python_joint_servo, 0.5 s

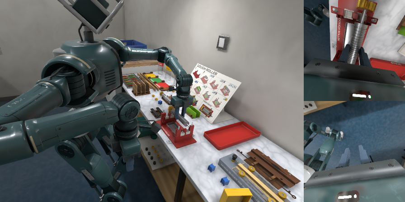R joints 90 96 -89 140 -89 90 13, 269 -346 174, 1 1 -100, 50 -86 -1, 27. L joints 89 22 -100 93 -91 79 10, 461 57 106, 0 -1 -100, 87 50 0, 29. Torso joints 404. Base. Camera 363 -700 597, -7 88 -48, 99 10 4
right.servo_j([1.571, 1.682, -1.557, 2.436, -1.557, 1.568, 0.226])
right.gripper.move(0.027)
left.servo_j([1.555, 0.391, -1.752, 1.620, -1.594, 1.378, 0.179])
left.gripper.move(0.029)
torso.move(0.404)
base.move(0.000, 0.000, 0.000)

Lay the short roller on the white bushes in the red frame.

left.servo_j([1.502, 0.382, -1.779, 1.589, -1.637, 1.333, 0.169])
left.gripper.move(0.000)
